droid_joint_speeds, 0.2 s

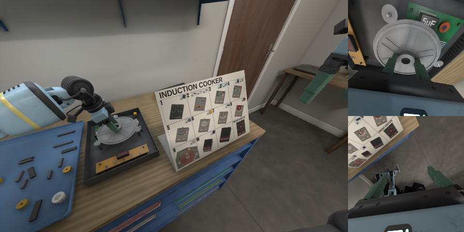R joints 25 128 18 103 130 -92 21, 402 -420 1155, 0 0 -100, 0 -100 0, 110. L joints 114 40 -82 83 -87 82 -27, 602 204 927, 8 -24 -97, 94 34 0, 45. Torso joints 392. Base. Camera 204 -11 1304, 75 -10 -65, -13 -99 0

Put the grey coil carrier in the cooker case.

[0.00, 0.00, 0.00, 0.00, 0.00, 0.00, 0.00, 0.00, 0.00, 0.00, 0.00, 0.00, 0.00, 0.00, 0.00, 0.50, 0.000, 0.000, 0.000, 0.00]
